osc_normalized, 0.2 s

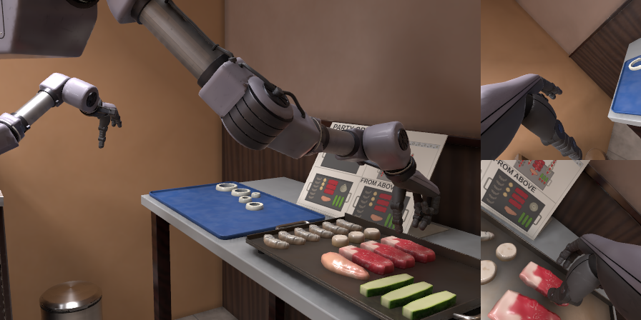R 455 -669 940, 0 0 -100, 85 -53 0, 48, tips 15 15 124, 23 78 125, 5 79 125, -11 40 66, -27 38 59. L 512 235 1087, 39 28 -88, -86 -23 -45, 96, tips 15 12 123, 26 -105 124, 5 -106 125, -16 -106 122, -40 -102 103. Base. Camera -606 -783 1261, 88 44 -17, 45 -89 0

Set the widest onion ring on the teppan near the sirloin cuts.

[0.000, 0.000, 0.000, 0.000, 0.000, 0.000, 0.00, 0.000, 0.000, 0.000, 0.000, 0.000, 0.000, 0.000, 0.000, 0.000, 0.000, 0.000, 0.000, 0.000, 0.000, 0.000, 0.000, 0.000, 0.000, 0.000, 0.000, 0.000, -1.00, 0.000, 0.000, 0.000, 0.000, 0.000, 0.000, 0.000, 0.000, 0.000, 0.000, 0.000, 0.000, 0.000, 0.000, 0.000, 0.066, 0.084, 0.008]
